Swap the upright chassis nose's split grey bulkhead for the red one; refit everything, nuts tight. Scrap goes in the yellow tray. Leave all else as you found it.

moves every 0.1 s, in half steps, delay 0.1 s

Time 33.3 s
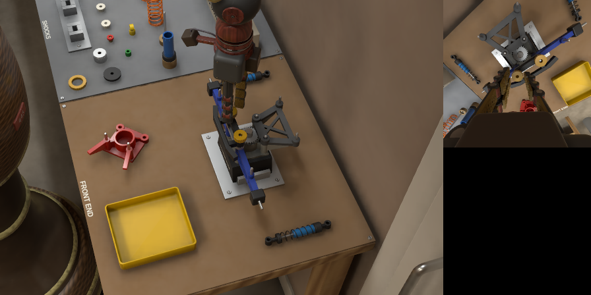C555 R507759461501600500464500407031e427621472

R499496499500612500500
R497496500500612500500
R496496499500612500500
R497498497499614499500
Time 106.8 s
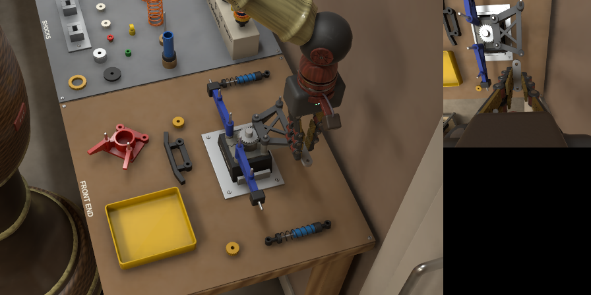C555 R542759438500600500595500530017e446644461

R531588483
R516590490
R504582496
R497566500
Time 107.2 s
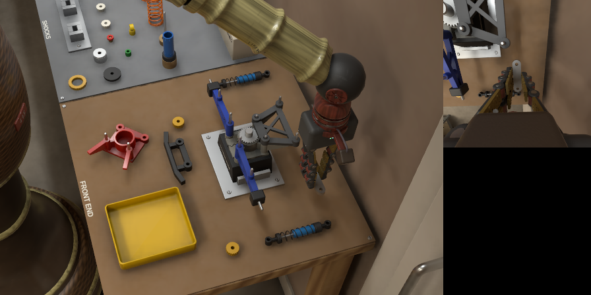C555 R549779435500600500595500530017e454663458

R496546501
R496528501
R496512501
R497500500
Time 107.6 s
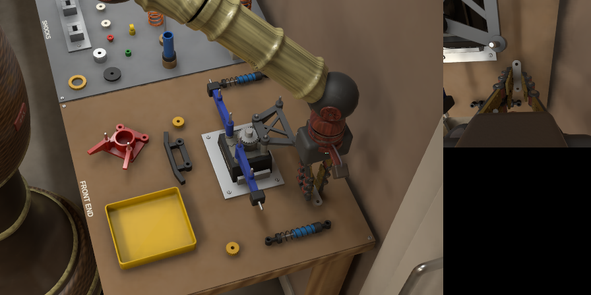C555 R549788435501600500595499530017e456670458

hold
hold
R496500499
R496504499
R496506501
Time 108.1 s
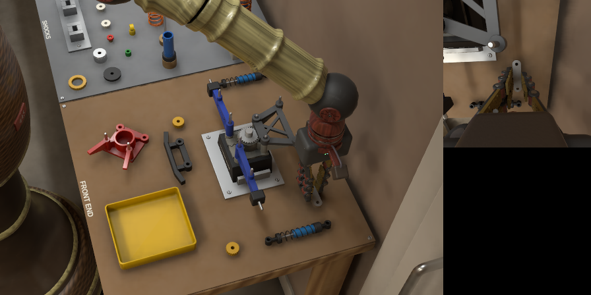C555 R549789435501600500595499530017e456671458

R496504501
R496502501
R497502500
R497502500
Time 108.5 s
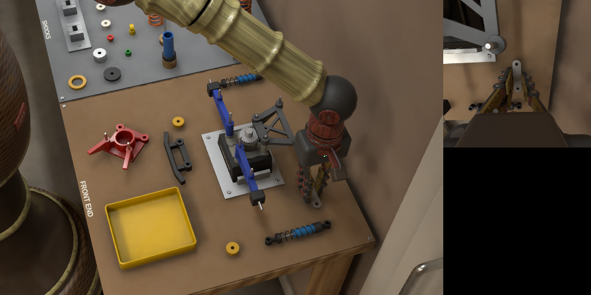C555 R549790435501600500595499530017e456672458

hold
hold
R497498500500500500512
hold
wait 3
